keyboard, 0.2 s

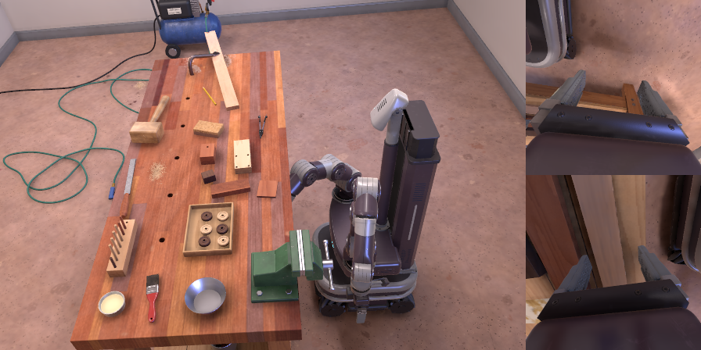R -110 1694 1269, -6 98 17, 100 6 4, 84. L 226 1549 904, 0 100 1, 1 1 -100, 94. Camera 1752, -5 69 72, 100 8 0

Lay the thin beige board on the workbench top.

R> a10 f8 s1
